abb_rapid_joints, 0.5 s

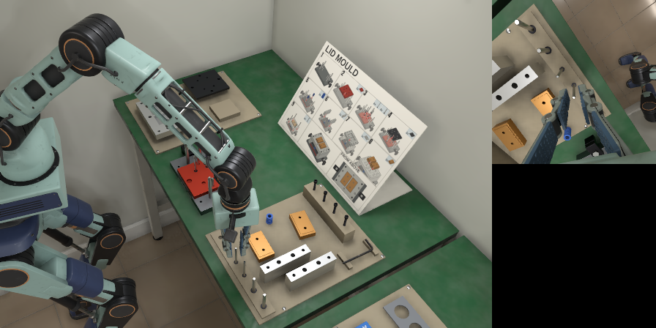R joints 31 42 -11 89 9 50 -125, 464 -344 68, 0 0 -100, -99 17 0, 20. Torso joints 334. Base. Camera 267 -964 1059, 23 64 -73, 95 -32 1
MoveAbsJ [31.1,42.1,-10.6,88.8,9.4,49.8,-125.3], vmax, fine, tool0;
g_MoveTo 20.0;
Set_torso [334.2];
Set_base [0.0,0.0,0.0];

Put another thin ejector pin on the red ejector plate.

g_MoveTo 0.0;
